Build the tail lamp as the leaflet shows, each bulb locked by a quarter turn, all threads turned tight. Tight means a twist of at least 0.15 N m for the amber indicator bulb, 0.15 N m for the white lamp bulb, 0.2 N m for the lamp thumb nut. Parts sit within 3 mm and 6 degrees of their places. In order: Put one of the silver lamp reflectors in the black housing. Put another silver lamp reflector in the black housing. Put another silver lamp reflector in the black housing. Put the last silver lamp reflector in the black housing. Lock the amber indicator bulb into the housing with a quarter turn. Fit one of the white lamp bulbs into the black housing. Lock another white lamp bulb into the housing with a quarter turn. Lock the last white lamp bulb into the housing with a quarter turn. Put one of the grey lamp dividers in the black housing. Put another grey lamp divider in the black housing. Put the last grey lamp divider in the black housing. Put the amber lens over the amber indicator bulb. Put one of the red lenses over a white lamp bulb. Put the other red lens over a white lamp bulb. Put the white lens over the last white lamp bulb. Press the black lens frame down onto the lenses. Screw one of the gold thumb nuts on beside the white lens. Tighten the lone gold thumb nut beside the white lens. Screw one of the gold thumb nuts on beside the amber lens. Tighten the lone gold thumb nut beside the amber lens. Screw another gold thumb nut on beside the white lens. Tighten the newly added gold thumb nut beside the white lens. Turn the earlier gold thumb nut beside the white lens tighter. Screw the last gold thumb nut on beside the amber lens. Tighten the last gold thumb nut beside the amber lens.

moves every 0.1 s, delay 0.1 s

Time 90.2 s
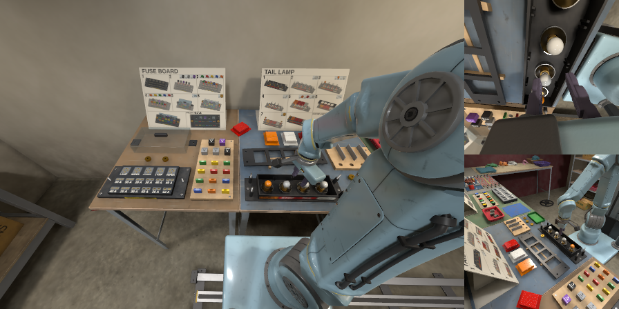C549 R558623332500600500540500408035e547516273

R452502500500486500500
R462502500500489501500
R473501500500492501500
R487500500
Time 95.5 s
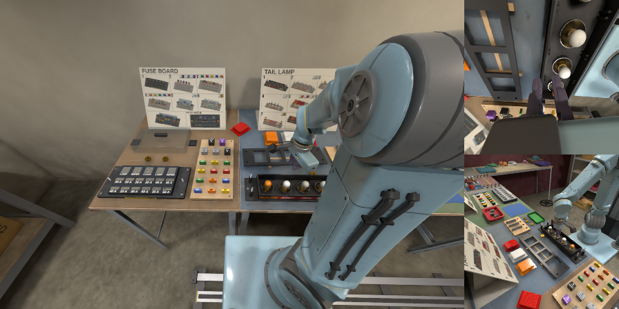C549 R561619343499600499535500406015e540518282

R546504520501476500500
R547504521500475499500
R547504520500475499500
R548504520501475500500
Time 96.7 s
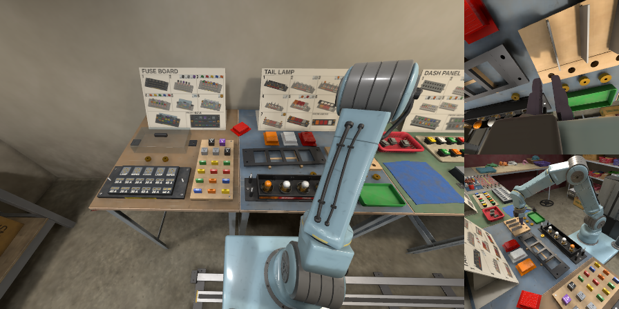C549 R622624368500600499599500490015e567537320

R508501503500496500500
R502500501
hold
hold
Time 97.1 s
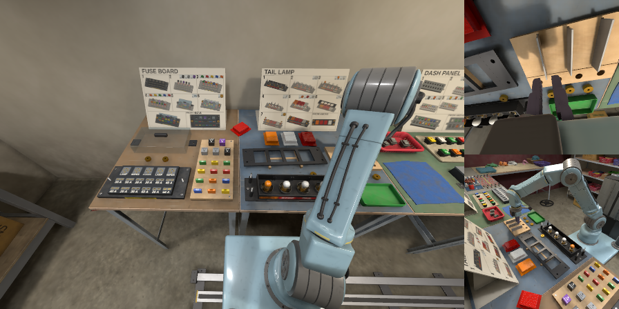C549 R627625370500600499600500498015e571539321

R500509504
R500518508
R500523508
R500522505501500499500
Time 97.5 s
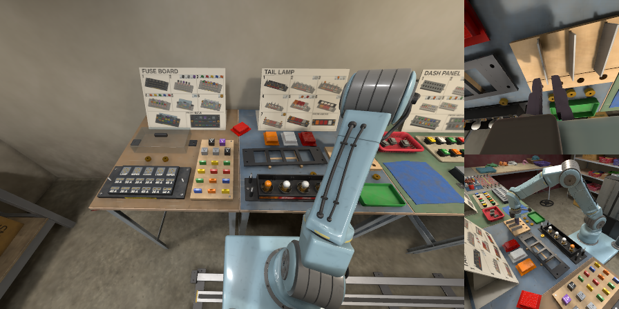C549 R627629372500600499600500498015e572541324

R502518502
R503513501500500500500
R503507500
R501502500
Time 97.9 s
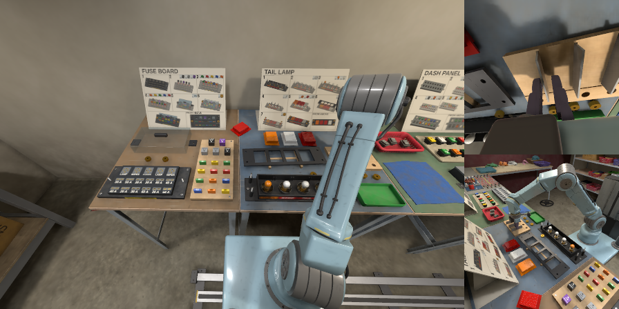C549 R627636373500600500600500498015e573544327

hold
R500499500500500500485
R500500500
hold
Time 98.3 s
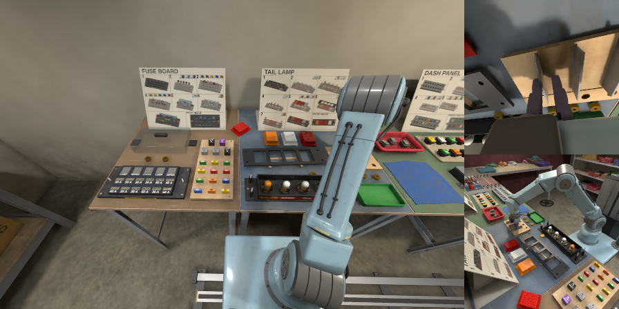C549 R627637373500600500600500498015e574545327

hold
hold
hold
R500498500
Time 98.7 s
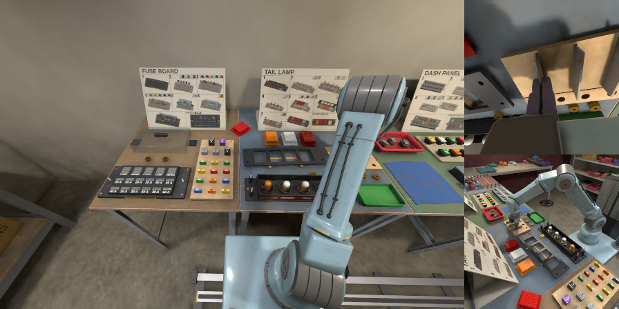C549 R627637373500600500600500498002e574545327

R500489500
R500478500
R498463499
R494454497
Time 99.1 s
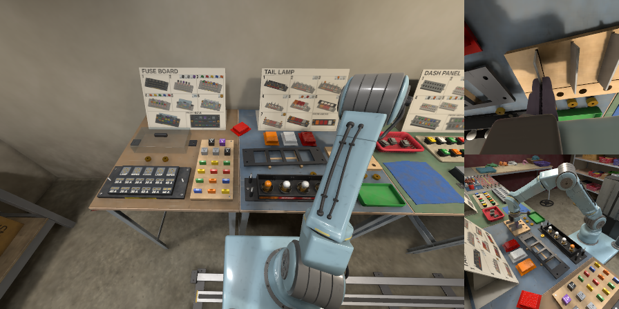C549 R627632373500600500600500498002e573543325

R480460489
R465475481
R456489476
R453496475
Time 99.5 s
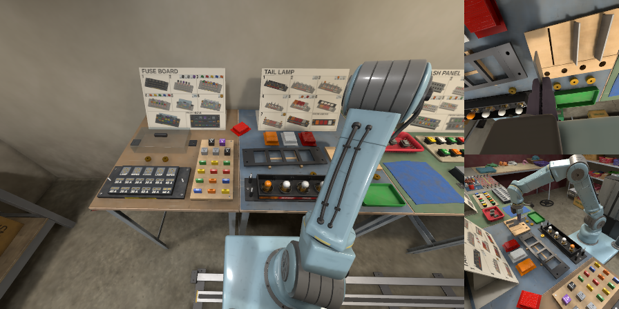C549 R619616368500600500600500498002e566533315

R451500474e473481469
R452500474
R452500474
R452500474
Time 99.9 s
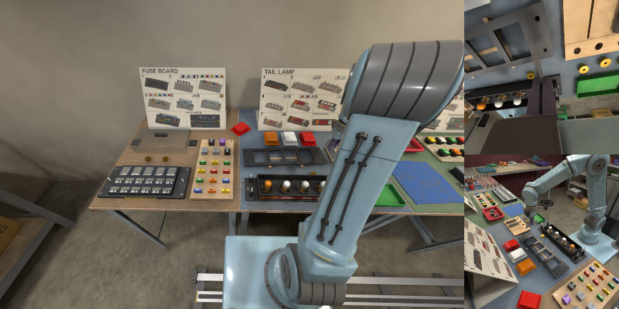C549 R598615357500600500600500498002e554524301

R452500474
R453500474
R453500474
R452500474
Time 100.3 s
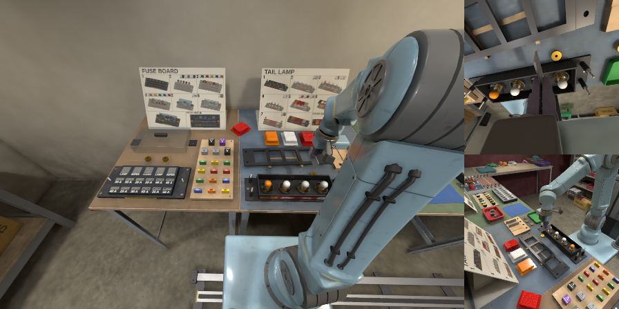C549 R577615346500600501600500498002e549518284

R452500474
R453501474499500500500
R456506476
R462511480
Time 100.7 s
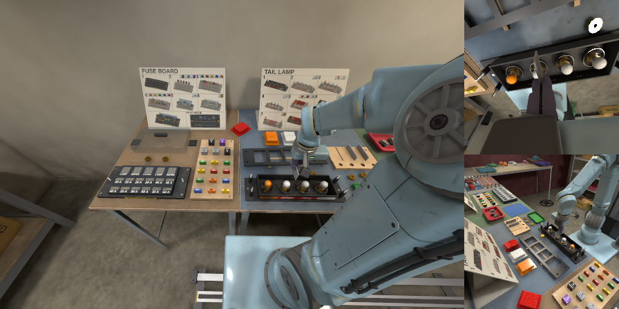C549 R556615335500600500600500498002e550516269

R477517488
R491519495
R498513499
R500505500
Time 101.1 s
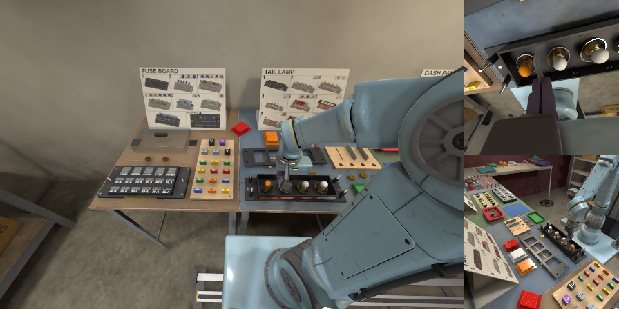C549 R545622329500600500600500498002e548516269

hold
hold
R500506500
R501512500
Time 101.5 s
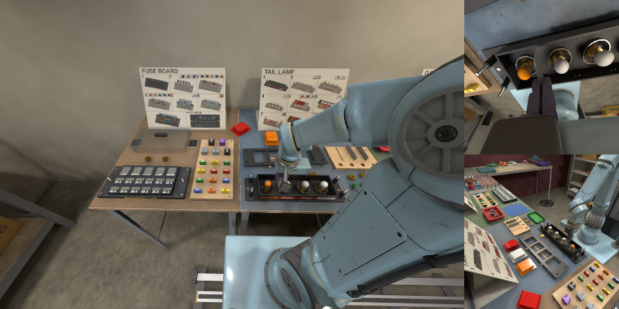C549 R545623329500600500600500498002e548516270

R501515500
R500515500
R500515500
R500515500
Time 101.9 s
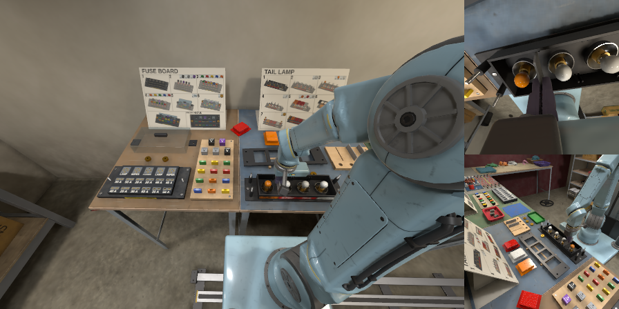C549 R545629329500600500600500498002e546517276

R500514500
R500512500
R501507500
hold
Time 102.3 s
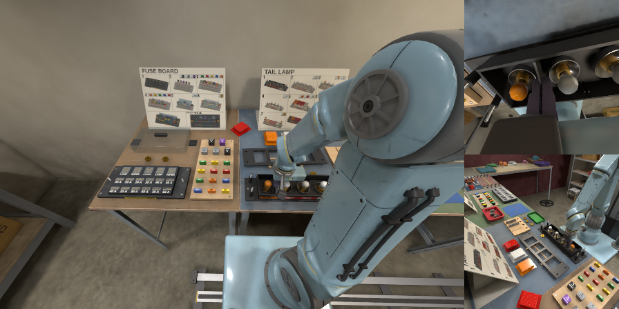C549 R545635329500600500600500498002e543518282

R500501500
hold
R500501500500500500510
R500501500500500500503
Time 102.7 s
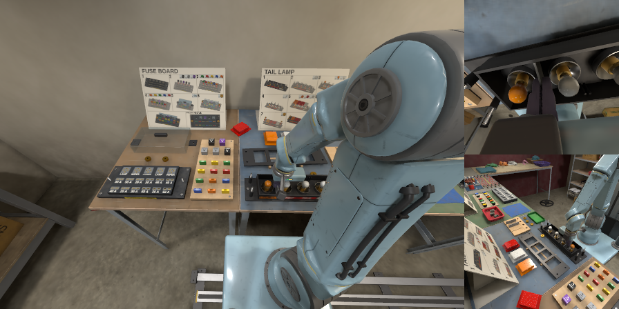C549 R545636329500600500600500498003e543518282

hold
hold
R500498500
R499490500
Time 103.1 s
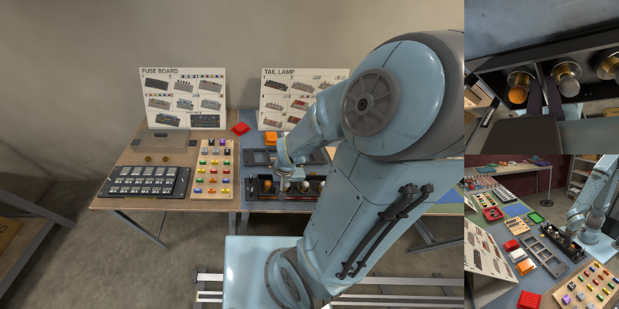C549 R545636329500600500600500498008e543518282

R499479500
R502465502
R509458505
R526471511
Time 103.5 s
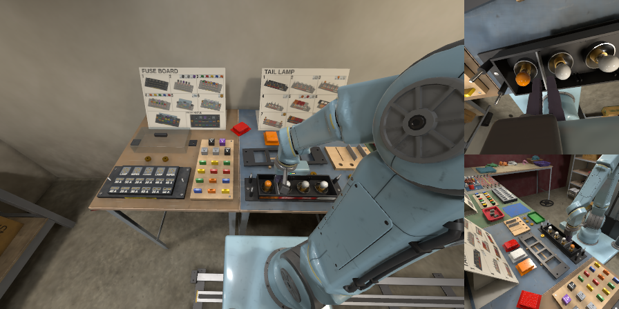C549 R546624330500600500600500498008e547516273

R542489518500500500507
R548500522
R549503522
R550504522
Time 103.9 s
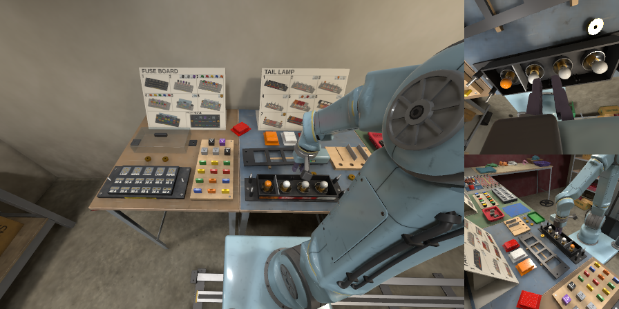C549 R563619337500600500600500498015e549516274

R550504522
R550503521e504510538
R551504522
R550504522
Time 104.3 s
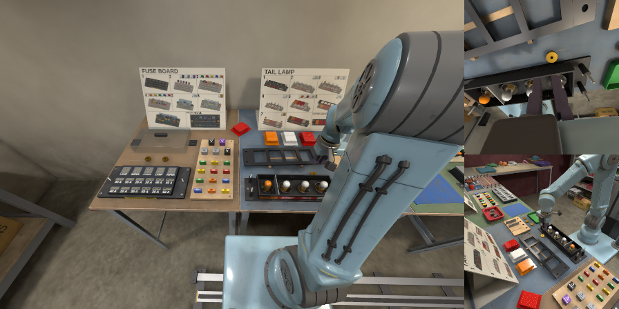C549 R585621347500600500600500498015e550520289

R550504522
R549503522
R549503521
R550503521
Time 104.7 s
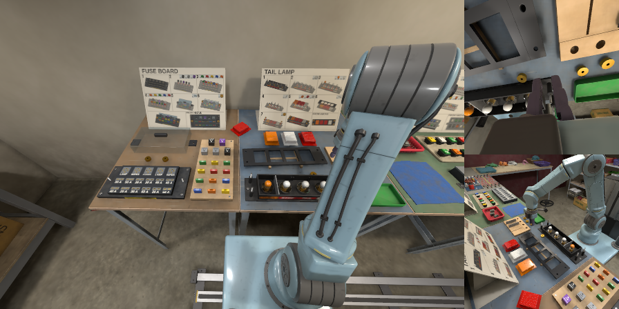C549 R607622356500600500600500498015e558526305

R550504522
R550504522
R547503521
R538503517
